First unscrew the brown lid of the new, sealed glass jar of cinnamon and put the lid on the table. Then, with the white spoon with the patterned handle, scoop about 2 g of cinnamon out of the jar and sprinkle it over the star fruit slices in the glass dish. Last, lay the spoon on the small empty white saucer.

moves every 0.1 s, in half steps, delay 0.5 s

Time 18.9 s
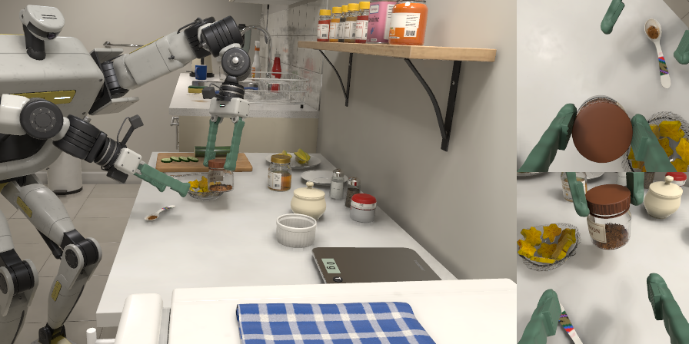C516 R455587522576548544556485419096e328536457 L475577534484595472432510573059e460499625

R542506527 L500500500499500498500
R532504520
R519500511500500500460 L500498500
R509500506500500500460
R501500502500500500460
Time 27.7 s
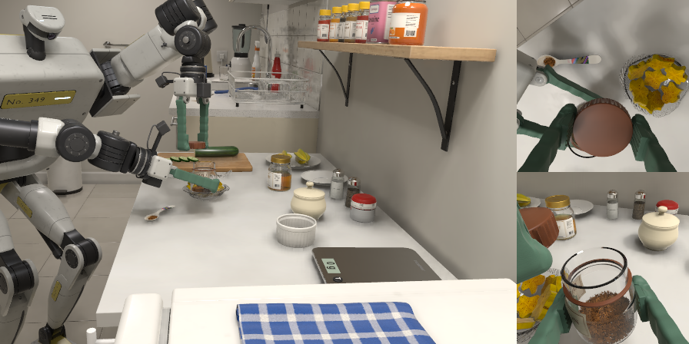C516 R473587532581539544552487416061e343541466 L459567546502599486559510580058e455487629

R486496478468504492500 L482528524506580494500
R485494477467504493500 L482526524504582495500
R485496477465504494500 L482526524504582495500
R486492478465504494500 L482526524504580495500
R485494477466504496500 L482526524502580496500
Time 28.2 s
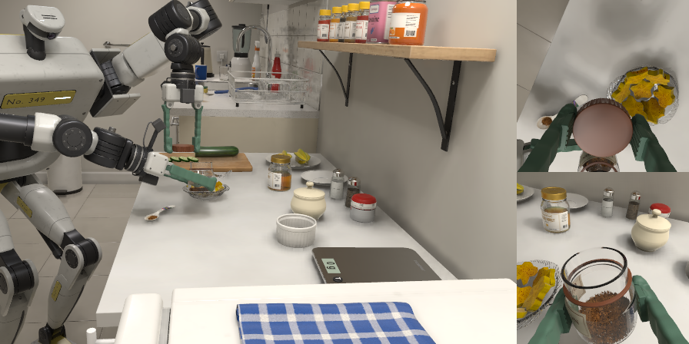C516 R471586529584542535549470418061e341537465 L452574555500599490595503531058e456486635

R485494477467504498500 L481526522503580498500
R486494476467504498500 L482528524503582498500
R486496476466502499500 L482528524503582498500
R486494478464502500500 L482526524502580499500
R486494478465504502500 L481526522503580501500e511518502
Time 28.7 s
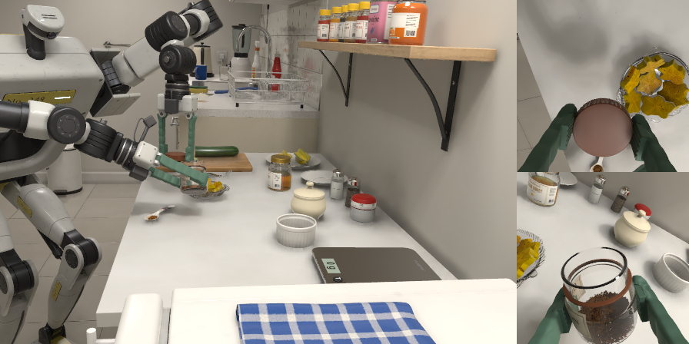C516 R467585523587545518544444430061e340529464 L448581561499600494591499458058e457487637

R486494478466504503500 L482526524501582502500e517528503
R485494477466502503500 L482528524501582502500e511518502
R485494477466502503500 L484528523501578502500
R483494478466504503500 L483532521501572502500
R485494477466504506500e520462527 L487540516500556500500
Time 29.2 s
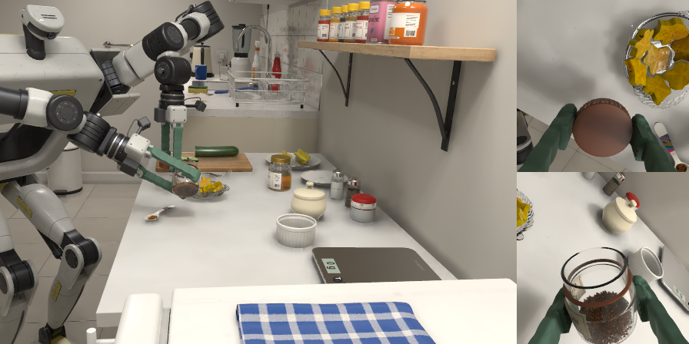C516 R463583516588547501542424450061e341521466 L443588567497600498538499408058e459489638

R486496476467504508500e521460532 L492546510500538500500e513530491
R486494478467504508500 L496544505500520500500e519540492
R485492477467504508500 L499538503e517538493
R485494477468504509500e522484526 L500526500
R487494480471502510500e522502514 L500514500500500500518
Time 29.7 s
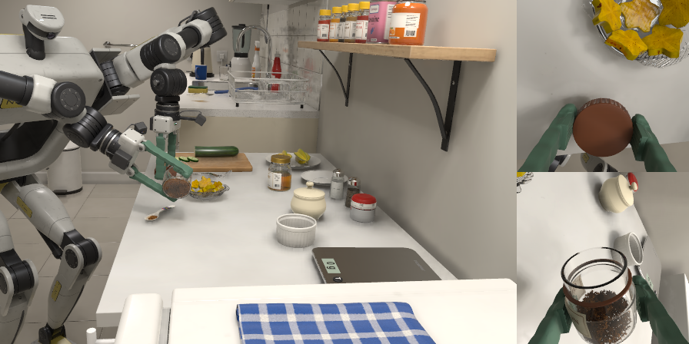C516 R459582510587548485543413475061e344512471 L438596573496600502473500404058e461493638

R489498483477502508500e516504513
R492496488484502505500e514494514
Re511494509
R499498498498502501500
L499490498
